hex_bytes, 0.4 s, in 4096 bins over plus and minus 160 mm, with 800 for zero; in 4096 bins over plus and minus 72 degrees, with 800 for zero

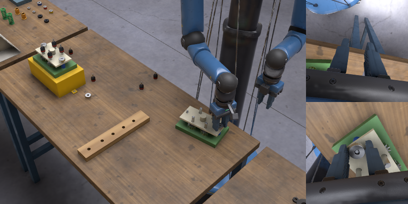R 268 1143 1088, 0 100 0, -88 0 -48, 33. L 456 1096 1171, 0 100 0, 72 0 -69, 30. Base. Camera 1215, 0 68 73, 100 0 0

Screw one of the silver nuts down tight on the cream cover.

8018008067FF7FF2E4A77800800800800800800AD4800800800
